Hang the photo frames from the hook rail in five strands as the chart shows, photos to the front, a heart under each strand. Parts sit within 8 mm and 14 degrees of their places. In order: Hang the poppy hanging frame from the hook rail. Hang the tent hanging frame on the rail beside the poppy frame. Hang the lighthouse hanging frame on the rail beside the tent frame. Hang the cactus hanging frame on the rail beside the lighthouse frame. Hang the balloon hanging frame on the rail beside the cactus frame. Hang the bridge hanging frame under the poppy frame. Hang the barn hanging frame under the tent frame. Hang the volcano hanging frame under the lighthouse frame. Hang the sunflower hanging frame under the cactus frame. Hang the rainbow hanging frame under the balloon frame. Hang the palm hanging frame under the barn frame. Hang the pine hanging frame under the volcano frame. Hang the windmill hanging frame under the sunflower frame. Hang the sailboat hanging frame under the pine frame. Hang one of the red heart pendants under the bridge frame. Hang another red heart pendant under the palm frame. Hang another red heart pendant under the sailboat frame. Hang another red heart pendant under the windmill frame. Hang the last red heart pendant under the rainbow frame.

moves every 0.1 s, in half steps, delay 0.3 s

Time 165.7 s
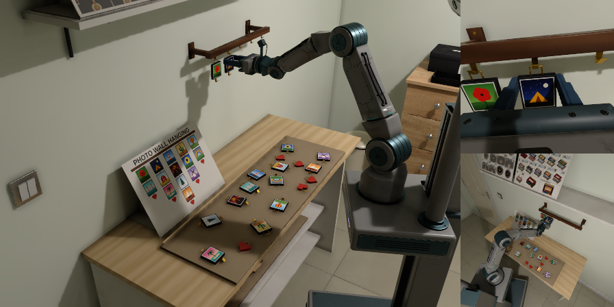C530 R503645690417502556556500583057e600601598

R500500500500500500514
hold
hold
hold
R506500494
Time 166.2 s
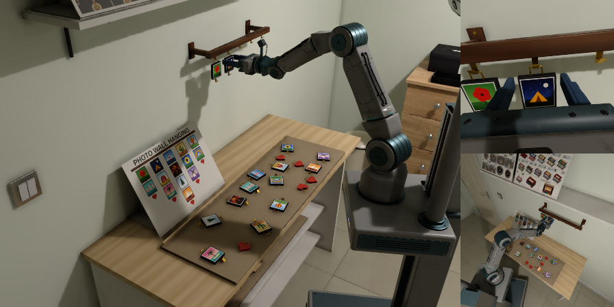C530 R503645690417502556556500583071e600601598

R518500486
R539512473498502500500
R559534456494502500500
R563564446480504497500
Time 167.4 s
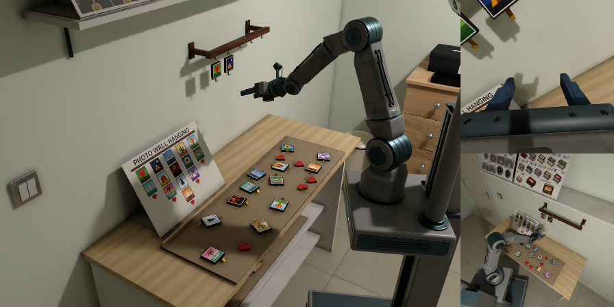C530 R524681671430547554572543555071e609595590

R523626465431552478500
R521624465437556474500
R521624467441558470500
R519624466447560469500e421574546
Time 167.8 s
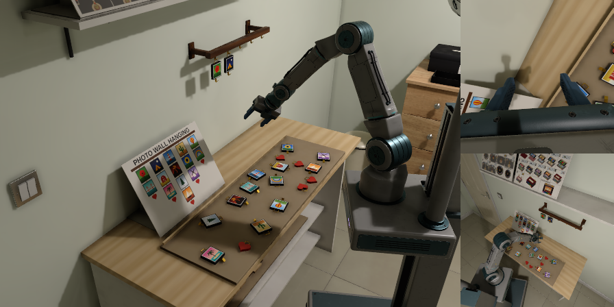C530 R529708664455580539588548502071e605600598

R519624470453558467500
R515620474465548471500
R509612480479532479500
R506590488490516490500
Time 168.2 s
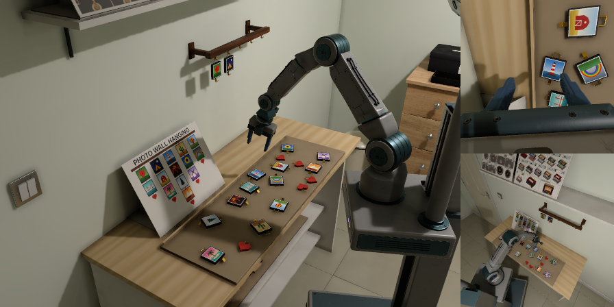C530 R533735657486598513584519448071e590613607

R504562496
R502534500
hold
R500502500500500500500
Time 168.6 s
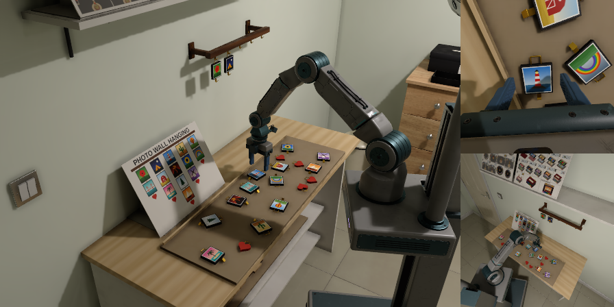C530 R535757653500600500572500431071e577630614

hold
hold
R502502502
R504504506
R504514506
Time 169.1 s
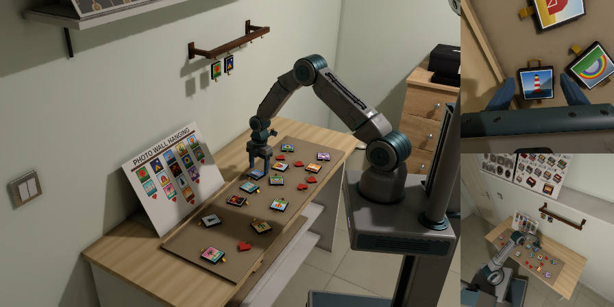C530 R535760653500600500572500431071e575633616

R502522504
R500522500
R500514500
R500506500
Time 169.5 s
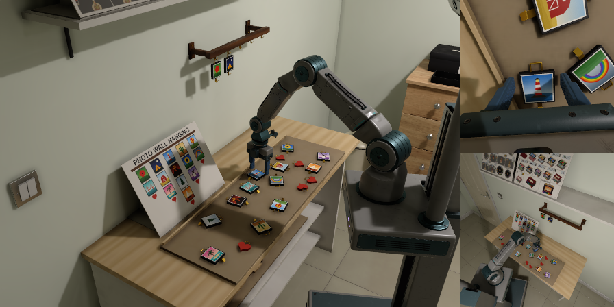C530 R535762654500600500572500431071e575634617

hold
R500500500500500500478
hold
hold
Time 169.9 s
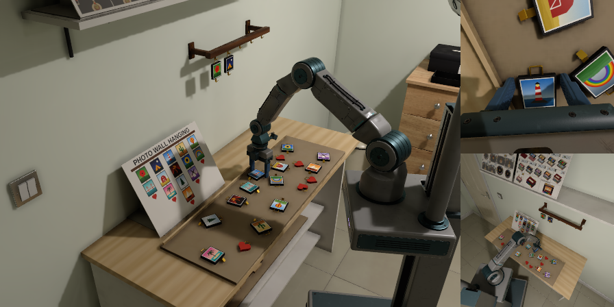C530 R535764654500600500572500431071e574636617

hold
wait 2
R500482500
R500460502
R500426510506494504500e528448485
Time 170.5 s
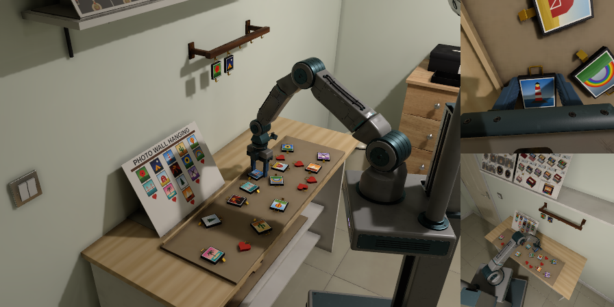C530 R535764654500600500572500431057e574636617

R501398520512484506500e543428475
R501378536528466513500e551412457
R499370546542450517500e555406445
R499368556556442517500e558412439
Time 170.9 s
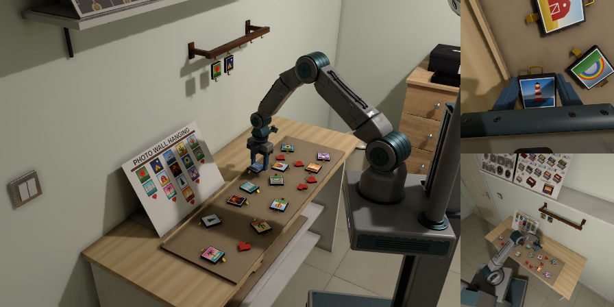C530 R535753656498600503574503433057e577630615

R496366564562438516500e556424439
R494368568564438514500
R492366568564440514500
R492366568566442512500
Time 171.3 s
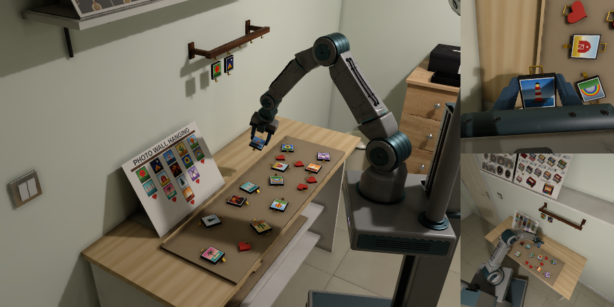C530 R535726666481593532591529470057e589611605

R490364568566444512500
R484364568568444512500
R482364568572446512500
R478366567574450510500
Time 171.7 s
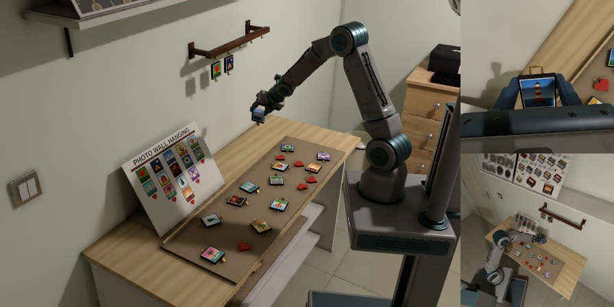C530 R534697681453568556588538528057e600600595

R474370565570456510500
R468382561554468507500
R465400555534480505500
R465428539518492504500
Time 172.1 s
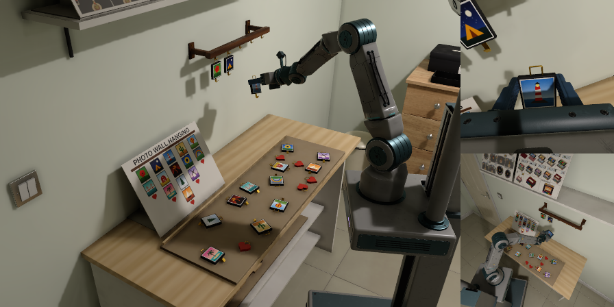C530 R530668694427533559566515573057e606598595

R473458523506498502500
R486482510
hold
R500500500
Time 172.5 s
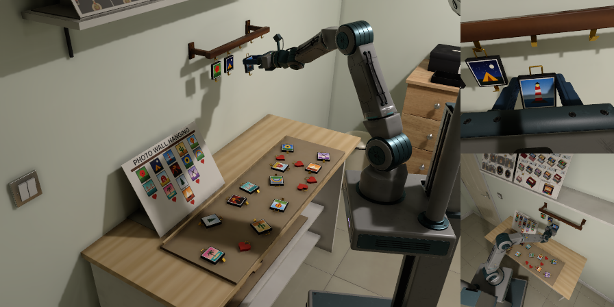C530 R523650704418518555556500583057e606601601

hold
R498498500
R496486502
R494476506
R492474508
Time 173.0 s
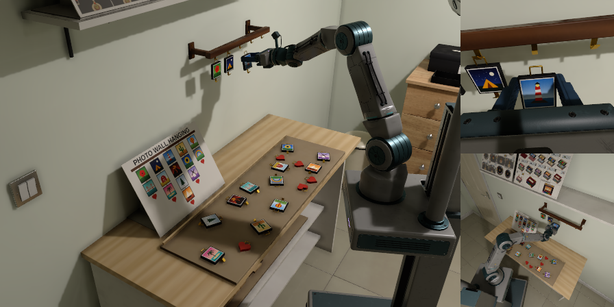C530 R522648705418518555556500583057e605601601

R490478508
R486488508
R486496510
R486502510502500502500
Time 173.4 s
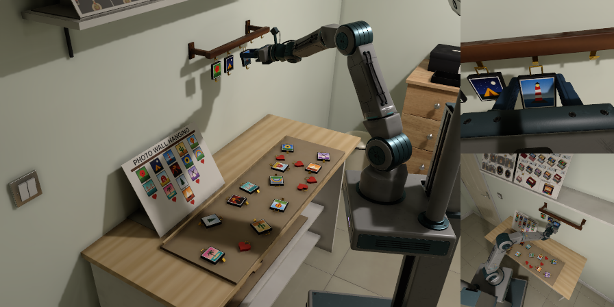C530 R520644706418518555556500583057e605601601

R490506508504500506500
R492508504506500510500
R492510504508500512500
R494508504510500514500
